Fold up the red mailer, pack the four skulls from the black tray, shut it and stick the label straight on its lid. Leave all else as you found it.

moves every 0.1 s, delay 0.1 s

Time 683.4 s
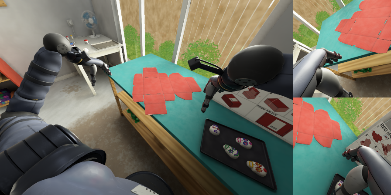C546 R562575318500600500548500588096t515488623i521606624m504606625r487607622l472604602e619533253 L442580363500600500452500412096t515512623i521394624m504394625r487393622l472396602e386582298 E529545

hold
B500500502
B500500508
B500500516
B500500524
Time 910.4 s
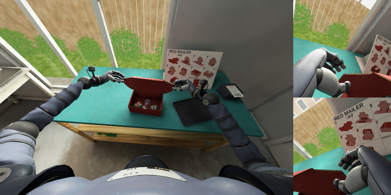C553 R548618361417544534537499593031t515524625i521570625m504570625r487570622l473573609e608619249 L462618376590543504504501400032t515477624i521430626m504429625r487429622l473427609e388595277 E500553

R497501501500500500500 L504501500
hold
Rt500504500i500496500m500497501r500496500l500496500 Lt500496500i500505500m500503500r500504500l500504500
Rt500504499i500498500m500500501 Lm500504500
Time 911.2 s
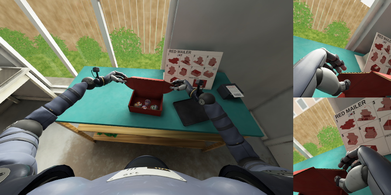C553 R545619362417544534538499593021t516531623i521566625m504568625r487566622l473569609e606620251 L465619377590544503504500400024t515473624i521434625m504433625r487433621l473431609e389595279 E500553

Ri500496500m500495500 Lr500504500
Lt499500500m500499500
Rt500501500i500500501m499500500 Lt500495499i500503499m500501500
Rt501507498i500498499m500499499 Lt500499500i500501500m500500501
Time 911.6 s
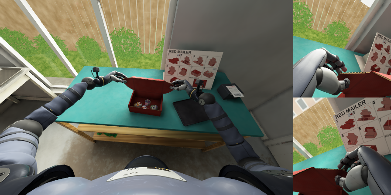C553 R545619362417544534538499593016t515532624i521563625m504563625r487562622l473564609e606620251 L465619377590544503504500400018t515470624i521438626m504436625r487437621l473435609e389595279 E500553

Rt501500500i500499500m500499500 Lt500496499i500503499m500502500
Rt500499500 Lt501493498i500504499m500503499
Rt500500501i500498501m500498501r500496500l500497500 Lt500500501i500501500m500501500r500504500l499504500
Rt499500500i500501500m500501500 Lt500498500i500501500m500501500
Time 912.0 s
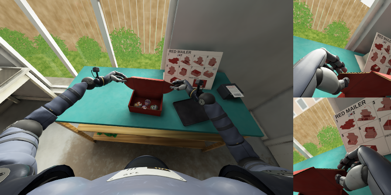C553 R545619362417544534538499593013t516534624i521562625m504562625r487562622l473564609e606620251 L465619377590544503504500400012t515466623i521441625m504437625r487437621l473436609e389595279 E500553

Rt500505499i500498499m500499499 Lt499501502i500500501m500504501l500503500
Rt500501500i500498500m500499500 Lt500498500i500501500m500501500
Rt500504499i500496500m500497500 Lt500499501m500503500
Rt501507498i500495499m500497500 Lt500497499i500502499
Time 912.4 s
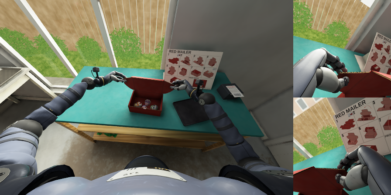C553 R545619362417544534538499593009t515536624i521560625m504561625r487559622l472561609e606620251 L465619377590544503504500400009t515465624i521442625m504440626r487441621l473439609e389595279 E500553

Rt500499501i500499500m500498500 Lt499500500i500499500
Rt500499500i500499500m500500499 Lt500501500
Rt500503499i500498499m500500499r500496500l500495500 Li500499501
Rt500498500i500501500m500500501r501500500l500499500 Lt500501500
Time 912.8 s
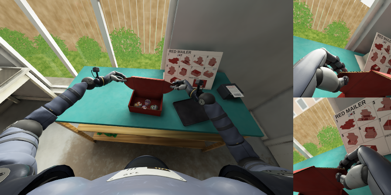C553 R545619362417544534538499593005t515537624i521557625m504559625r487559622l472561609e606620251 L465619377590544503504500400007t515464624i521442625m504441625r487441621l473439609e389595279 E500553

Rt500501501i500498501m500498501r500496500l500496500 Lt500496500i500503500m500504500r500504500l500504500
Rt500496501m500497501r500500499l500495500 Li500505500m500505500r500505500l500505500
Rt500497501i500496500m500495500r500499500 Lt500496500i500505500m500505500r500505500l500505500
Ri500494499m500495500 Lt500501500i500505500m500505500r501500500l500505500
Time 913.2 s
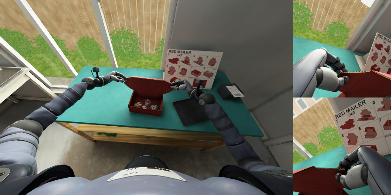C553 R545619362417544534538499593004t515537624i521556626m504557625r487556622l472557610e606620251 L465619377590544503504500400004t515463624i521444625m504444625r487444622l473442609e389595279 E500553

Rm500495500 Lt500497499i500501499m500501499r500501499l500505500
Rt500503499i500499499m500500499r500499500 Lt501492498i500502499r500502499
Rt500508498i500498499m500500499l500498500 Lt501487496i500503498m500501498r500501499
Rt501511497i500497499m500500499r500498499 Lt501489496
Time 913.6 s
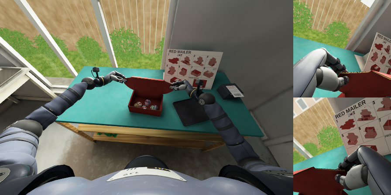C553 R545619362417544534538499593002t515535624i521551625m504552625r488557622l472553610e606620251 L465619377590544503503500400001t515463625i521447625m504446625r487445622l473448609e389595279 E500553

Rt501508497i500496498 Lt501490497i499505498m500503499r501502499l500501500
Rt501507498i499494498m500497499l500498500 Lr500502499
Ri499493497
Lr500501500
Ri500494498
R501499500t501508498
hold
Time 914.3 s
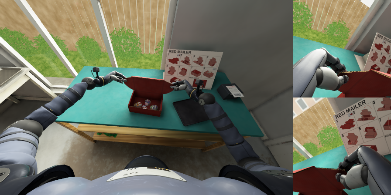C553 R545619362417544534537499593000t515538624i521551625m504553625r488555621l472550610e606620251 L465619377590544503503500400000t515461624i521447625m504446625r488444622l473449609e389595279 E500553

hold
R501499499
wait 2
R499500497500503500500 L500500497500496500500t500491497r500502499
R497500494500507500500 L500500494500492500500
R496499492500509500500 L499500491500492500500
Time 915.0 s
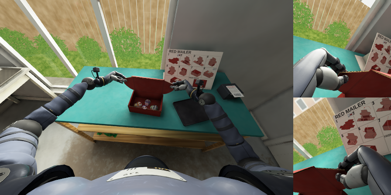C553 R545619361417544536539499592000t515538624i521551625m504553625r488555621l472550610e605621250 L465619376590544506506500400000t515461624i521447625m504446625r487444622l473449609e388595278 E500553

R496500493500509500500 L499501491500492500500
R496500494500509500500 L502501491500492500500
R495500493500509500500 L504501490500492499500
R494500492500509501500m500496498 L504501490499491499500
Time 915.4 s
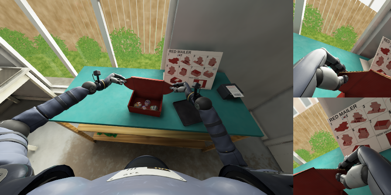C553 R544619359423544547551499586000t515538624i521551625m504553625r488556621l472550610e595628244 L465619373588544517519501402000t515461624i521447625m504446625r487444622l473449609e383590275 E500553

R493500492500510501500 L504501490499490499500
R491500491500511500500e462512487 L505501489500488499500
R487501489501515500500e455512483 L508502486501484499500
R484501487502518501500e451510481 L509502483501481499500
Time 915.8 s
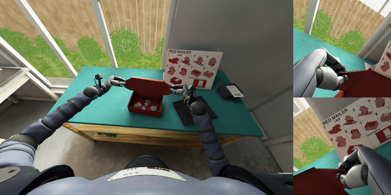C553 R543619356431544558564499577000t515538624i521551625m503553625r488556621l472550610e581634238 L466619369585544530533501406000t514460624i521447625m504446625r487444621l473449609e388604266 E500553

R482502487502517501500e453506482 L510503482501479499500
R483502489502514500500i499492497m501497499e460502484 L511504484501478499500
R484503491502511500500e471500487 L511505486502478498500
R484504493502509500500i499493497e478499490 L512506487502478498500e564531473
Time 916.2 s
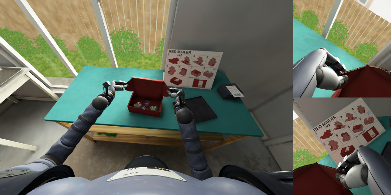C553 R538620351448542575581497558000t515538624i521552625m504552624r488555621l472550610e562637230 L469619363572542556560503420000t515460624i521446625m504446625r488446621l473449609e407625253 E500553

R484504494503508500500e479498490 L513507488501478498500e559522479
R484505495503507500500e478498490 L513507489501478498500e550514486
R483506496503507501500i499493498m500499500e478497491 L512508490502478498500e540508494
R483506497503506501500e480497492 L512508492502479497500e533505500
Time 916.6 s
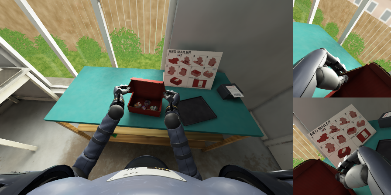C553 R533621348459538583589495546000t516538624i521553625m504551624r488555621l472550610e552636226 L473621358551537578583503444000t515460624i521446625m504446625r488446621l473449609e431635244 E500553

R483506496503506500500e484497494 L512508492502480497500e528503503
R486507495504505499500e492498494 L510508492503484498500e519501503
R491509495505502499500e503499493 L505510492505492498500e503500499
R494510494506499499500e512501493 L501512493505498498500e492500495
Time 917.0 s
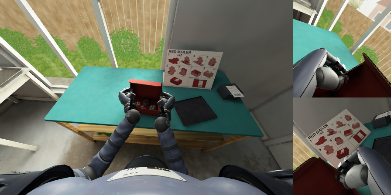C553 R528623346468533589593492536000t516538624i521554626m504552625r488555621l472550610e545635222 L476622355527531591596502471000t515461624i521446625m504447625r488446621l473449609e442636244 E500553

R495511494506499499500e516501494 L499513493505500499500e491500492
R495512494506499499500e517501496 L499513493505500499500e492500491
R495513494506499499500e518501497 L499514494505500499500t498492497
R495514495506498499500e518501499 L500515494506500499500
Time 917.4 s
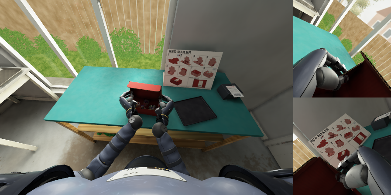C553 R527626343469524592593487534000t516538624i521554626m504552625r488555621l472550610e551635220 L476626352526521594596503473000t516461624i521446625m504447625r488446621l473449609e439636241 E500553

R496516494506498499500t498507498e519501501 L500517493505500499500i500509497
R496514494505499499500e516501501 L499515494504500499500
R496508496502499499500t496505498
Ri499488496 L499506499
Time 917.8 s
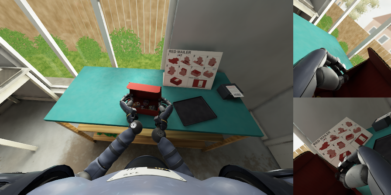C553 R526630341469515594593482533000t517539624i521556627m504553625r488555621l472550610e558635220 L476630349526511596596504473000t516460624i522445626m504446625r488446621l473449609e436636238 E500553

R497504500i499489496
Lt497493497
R497503500t498503499i500494498m500499499 Lt498496499i499506498m500501500
R497502500t500501500i500499500m500499500e505501503 L500503499t500499500i500501500m500501500
R497500500t500499500i500502500m500502500r500502500l500502500e509501505 L500501499t500501500i500499500m500499500r500499500l500499500
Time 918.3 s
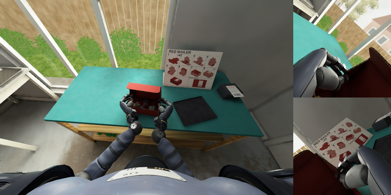C553 R526630340469515594593482533001t517539624i521556627m504553625r488555621l472550610e559635220 L476630349526510596596503473000t516460624i522445626m504446625r488446621l473449609e436636238 E500553

R497498500t500497500i499502500m500503500r500503500l500503500e509501506 L500500500t500502500i500497500m500497500r500497500l500497500
R498496501499499500500t500499500i500500499m500501500r500501500l500501500e506500506 L500498501t500500499i500500499m500500499r500499500l500499500
R498494503497499501500t500498500i500500499m500501500r500502500l500502500e503501506 L499495502497500501500t500501500i500500499m500499500r500498500l500498500
R498493505494500501500i500501499m500502500r500502500l500503500e499501508 L499493504494500501500t500502500i500498500m500498500r500498500l500497500
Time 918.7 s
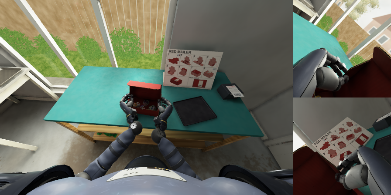C553 R526629340468516594592482534006t517537624i521560627m504556626r488557621l472552610e562636222 L476629349526511596596503473004t516462624i522442626m504444625r488444621l473447609e436636238 E500553

R497491507492500501500i500502500m500503500r500502500e496501510 L500491506492500501500
R497490508492500501500m500503500e495501512 L500490507492500501500t500502500i500498500
R497490507492500501500e494502513 L500490508491500502500m500499500
R497490507491500502500i499499499e494502515 L500489508491500502500e504500516
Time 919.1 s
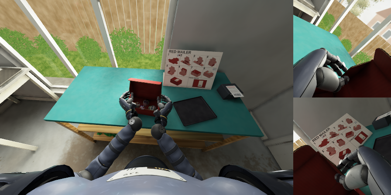C553 R525626343468525591593488536009t517536624i521562627m504558626r488559621l472555610e561636226 L476626351526522594596502473008t516464624i522439626m504442625r487442621l473445609e439636240 E500553

R497490508491500502500m500499500e494501518 L501489507491500501500m500500499e501498520
R497492507493499501500e496501516 L501491506493500501500e501498517
R498496503496499500500e498500509 L500496503496500501500i500502499e501499509
Ri500498500 Li500503499
